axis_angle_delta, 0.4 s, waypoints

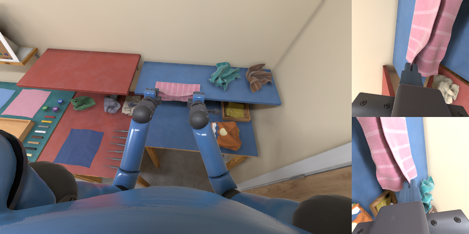R 596 -46 1164, 91 1 -42, 42 1 91, 2. L 595 166 1164, 91 -3 -41, -41 1 -91, 2. Base. Camera 97 7 1754, 51 6 -86, 11 -99 0

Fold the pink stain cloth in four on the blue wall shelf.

right position: 3.8 0.0 2.6; rotation: 0.05 1.00 0.08 4.5; gripper: 0.0
left position: 3.8 0.1 2.6; rotation: 0.09 0.99 -0.09 5.1; gripper: 0.0
base: 0.0 0.0 0.0
